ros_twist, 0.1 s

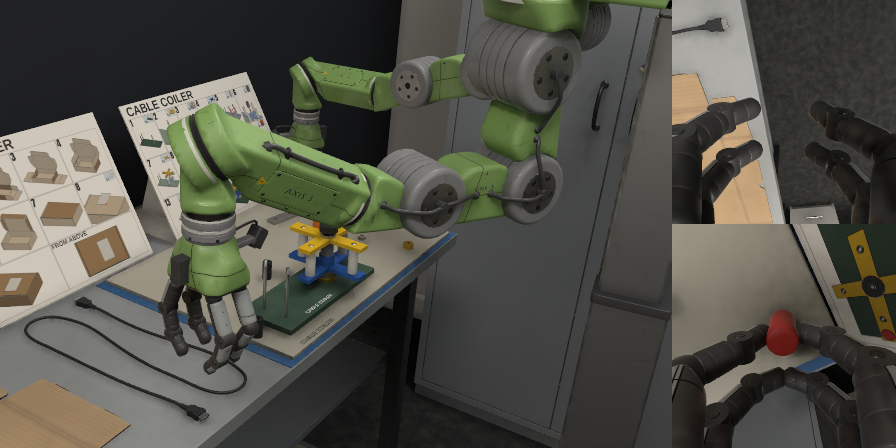R 650 -366 41, 0 0 -100, 82 -58 0, 14, tips 18 -16 146, 18 15 146, -18 5 143, -18 -5 143. L 336 565 203, 1 0 -100, -96 28 -1, 35, tips 18 25 147, 18 -25 147, -18 -25 147, -18 25 147. Base. Camera -95 1259 737, 34 -85 -41, -91 -40 7

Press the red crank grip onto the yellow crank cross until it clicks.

right_twist: {linear: {x: 0.004, y: -0.009, z: 0.060}, angular: {x: 0.00, y: 0.00, z: 0.00}}
right_gripper: {position: 0.000}
right_thumb: {thumb_x: 0.000, thumb_y: 0.000, thumb_z: 0.000}
right_index: {index_x: 0.000, index_y: 0.000, index_z: 0.000}
right_middle: {middle_x: 0.000, middle_y: 0.000, middle_z: 0.000}
right_ring: {ring_x: 0.000, ring_y: 0.000, ring_z: 0.000}
left_twist: {linear: {x: 0.000, y: 0.000, z: 0.060}, angular: {x: 0.00, y: 0.00, z: 0.00}}
left_gripper: {position: 0.035}
left_thumb: {thumb_x: 0.000, thumb_y: 0.000, thumb_z: 0.000}
left_index: {index_x: 0.000, index_y: 0.000, index_z: 0.000}
left_middle: {middle_x: 0.000, middle_y: 0.000, middle_z: 0.000}
left_ring: {ring_x: 0.000, ring_y: 0.000, ring_z: 0.000}
cmd_vel: {linear: {x: 0.000, y: 0.000}, angular: {z: 0.00}}
